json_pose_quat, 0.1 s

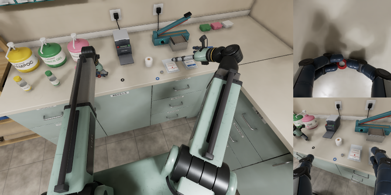R 567 -369 248, 78 32 -54, 34 -94 -5, 126, tips 0 -75 146, 12 74 147, -12 74 147. L 781 115 1, 23 0 -97, -40 -91 -9, 11, tips 0 17 129, 12 -6 129, -12 -16 130. Camera 29 -19 746, 55 -14 -83, -26 -97 0
{"right": {"position": [0.567, -0.369, 0.248], "rotation": [0.106, -0.866, -0.140, -0.468], "gripper": 0.126, "thumb": [0.000, -0.075, 0.146], "index": [0.012, 0.074, 0.147], "middle": [-0.012, 0.074, 0.147]}, "left": {"position": [0.781, 0.115, 0.001], "rotation": [0.022, -0.971, 0.208, -0.113], "gripper": 0.011, "thumb": [0.000, 0.017, 0.129], "index": [0.012, -0.006, 0.129], "middle": [-0.012, -0.016, 0.130]}}

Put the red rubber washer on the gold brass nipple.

{"left": {"position": [0.781, 0.116, 0.009], "rotation": [0.023, -0.971, 0.208, -0.113], "gripper": 0.000, "thumb": [0.000, 0.013, 0.128], "middle": [-0.012, -0.013, 0.129]}}
